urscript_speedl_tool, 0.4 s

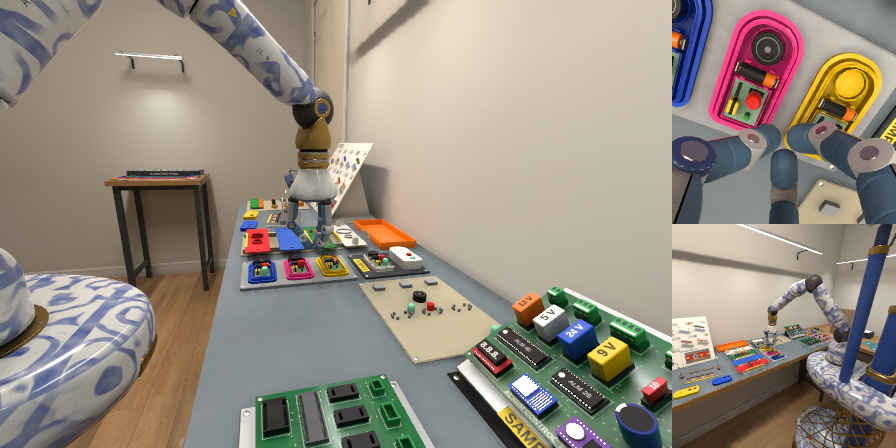R -40 195 582, 1 100 1, 99 -1 15, 7, tips 0 -11 146, 10 6 147, -10 6 146. Base. Camera 265, 0 26 97, 100 -2 0

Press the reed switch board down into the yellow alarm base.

speedl(in_tool([-0.004, 0.076, 0.005, 0.01, 0.00, -0.19]), a=5)
rq_move(255)
set_thumb([0.000, 0.015, 0.000])
set_index([-0.011, -0.007, 0.000])
set_middle([0.011, -0.008, 0.001])
set_base([0.000, 0.000, 0.000])
